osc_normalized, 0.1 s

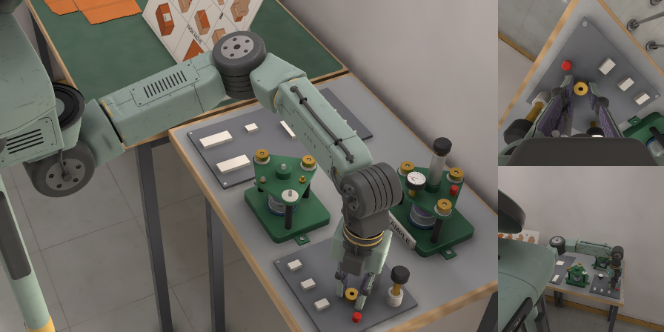R 585 -399 23, 0 0 -100, -59 81 0, 23. Base. Camera 64 -927 1005, 37 62 -69, 86 -50 1

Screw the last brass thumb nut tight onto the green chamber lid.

[0.000, 0.000, 0.059, 0.000, 0.000, 0.000, 0.68, 0.000, 0.000, 0.000]
